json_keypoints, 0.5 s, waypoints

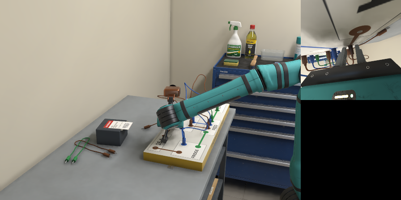R 583 -256 57, -13 -83 -54, 99 -16 1, 26. Base. Camera 721 1123 703, -3 -93 -35, -100 4 -1
{"arm": {"points": [598.3, -156.0, 121.4, 559.7, -252.3, 56.7, 605.6, -259.7, 57.1]}, "base": [0.0, 0.0, 0.000]}

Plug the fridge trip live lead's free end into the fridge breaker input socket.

{"arm": {"points": [603.3, -130.1, 158.8, 564.7, -226.6, 94.5, 610.6, -233.9, 94.6]}, "base": [0.2, -0.3, 0.000]}
